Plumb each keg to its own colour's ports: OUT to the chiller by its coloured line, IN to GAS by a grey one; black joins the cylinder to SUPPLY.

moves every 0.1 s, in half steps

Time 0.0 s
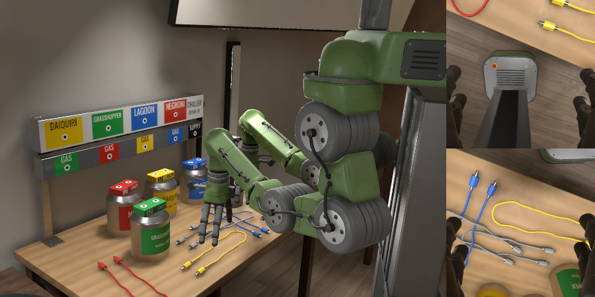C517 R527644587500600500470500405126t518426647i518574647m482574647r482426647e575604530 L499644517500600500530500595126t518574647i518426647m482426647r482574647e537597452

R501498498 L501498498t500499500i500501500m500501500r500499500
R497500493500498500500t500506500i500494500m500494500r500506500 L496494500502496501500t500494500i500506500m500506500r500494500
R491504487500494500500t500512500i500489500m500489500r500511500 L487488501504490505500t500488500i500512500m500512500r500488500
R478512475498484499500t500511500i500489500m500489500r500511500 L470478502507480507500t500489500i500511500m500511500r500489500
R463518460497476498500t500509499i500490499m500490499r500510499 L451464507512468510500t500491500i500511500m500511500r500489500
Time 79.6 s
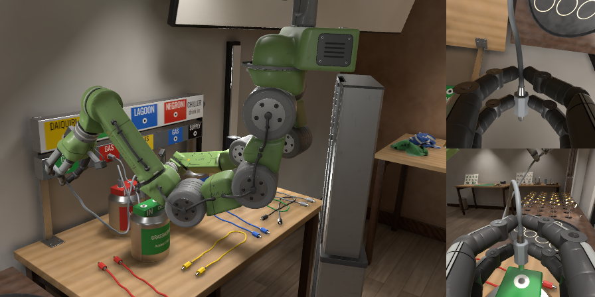C517 R440632564460500408408500540002t518491648i518509648m482514647r482486646e524605581 L397602505448581527451498413003t519509647i518491647m482487646r482515646e482606477

R504514505t500540471i500449455m500451461r500548463
R502516501498500503500t500541469i500448452m500450459r500549461
R503514499
R504512498500500500500
R504512498
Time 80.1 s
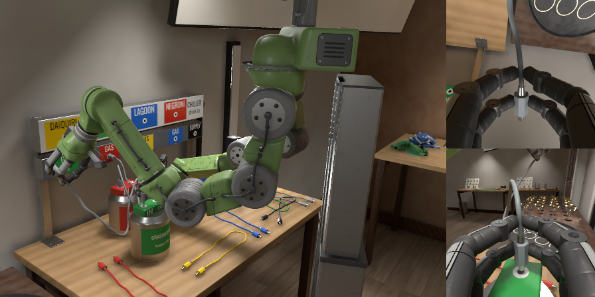C517 R440636565460497408408499540001t518492647i518509647m482513646r482487646e523606582 L397602505448581527451498413003t519509647i518491647m482487646r482515646e482606477

R504512498
R503512499
R500510500
Rm500450459
hold
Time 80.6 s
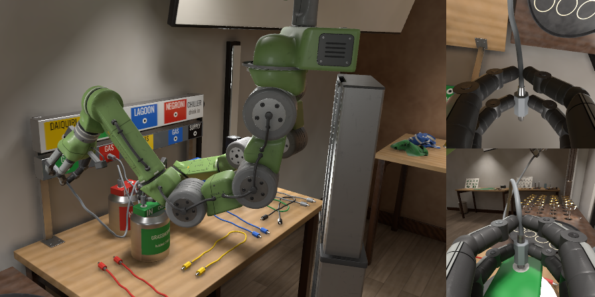C517 R440638565460497408408499540001t518492647i518509647m482513646r482487646e522607583 L397601505448581527451498413003t519509647i518491647m482487646r482515646e482606477

hold
R503510499
R503520499
R503522499
R506522499
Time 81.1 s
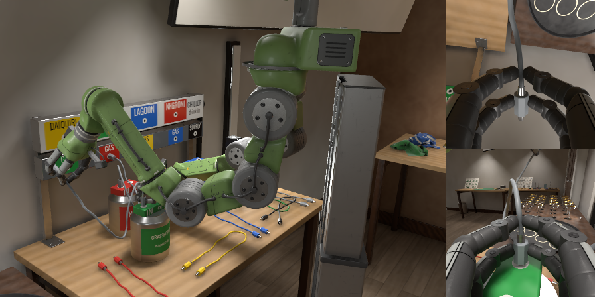C517 R440640565460496408408498540001t519492647i518509647m482513646r482487646e521607583 L397601505448581527451498413003t519509647i518491647m482487646r482515646e482606477

R506524499
R503524499 L497500501
R503522499
R503524499
R503526499
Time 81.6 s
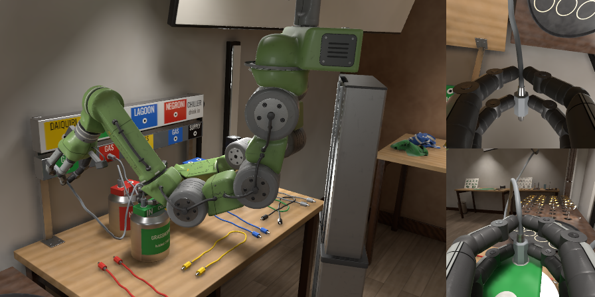C517 R440641565460496408408498540001t519492647i518509647m482513646r482487646e520608584 L398601504448581528451498413003t519509647i518491648m482487646r482515646e482606477

R503528499
hold
hold
R499494502t500536475i500452461m500455467r500544468
R503486499t500533479i500455466m500459472r500540473
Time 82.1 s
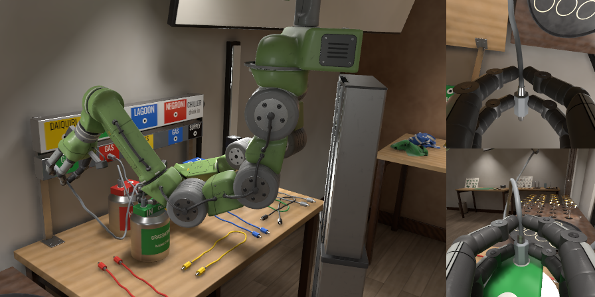C517 R440641565460497408408499540001t518491647i518509647m482513646r482487646e521608584 L397602505448581527451498413003t519509647i518491648m482487646r482515646e482606477

R502486501t500524485i500466477m500467481r500531482
Rt500504495i500490493m500489494r500511495
R506488499t500490499i500509499m500506500r500496500
Rt500488500i500513500m500508500r500493501
Rt500488501i500514501m500508501r500493501
